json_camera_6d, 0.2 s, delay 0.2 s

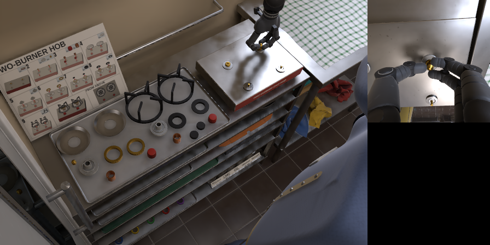R 327 -324 1572, -4 53 85, 88 -38 28, 4, tips 0 -15 159, 15 13 160, -15 9 160. Base. Camera 1229, 4 -53 -85
{"arm": {"position": [0.327, -0.324, 1.572], "rotation": [-0.466, -0.762, 0.450, 0.884, -0.377, 0.277], "gripper": 0.004, "thumb": [0.000, -0.015, 0.159], "index": [0.015, 0.013, 0.160], "middle": [-0.015, 0.009, 0.160]}, "base": [0.000, 0.000, 0.000]}

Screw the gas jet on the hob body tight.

{"arm": {"position": [0.327, -0.324, 1.573], "rotation": [0.030, -0.847, 0.530, 0.999, 0.048, 0.020], "gripper": 0.000, "thumb": [0.000, -0.009, 0.156], "index": [0.015, 0.008, 0.158], "middle": [-0.015, 0.007, 0.158]}, "base": [0.000, 0.000, 0.000]}
